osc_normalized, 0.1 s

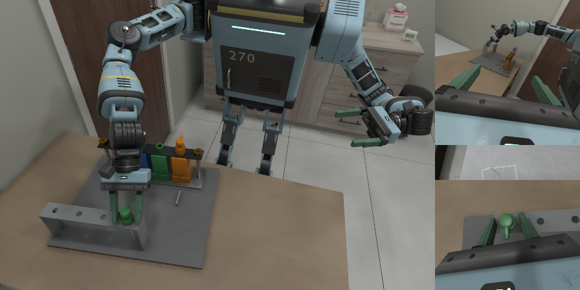R 734 -180 940, 58 18 -79, 31 -95 1, 48. L 331 323 1052, 38 -92 -7, -92 -39 8, 110. Base. Camera 1041 139 1560, -70 -20 -69, -30 95 3

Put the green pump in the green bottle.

[0.002, 0.000, 0.000, 0.001, 0.001, -0.006, 0.13, 0.000, 0.000, 0.000, 0.000, 0.000, 0.000, -1.00, 0.000, 0.000, 0.000]
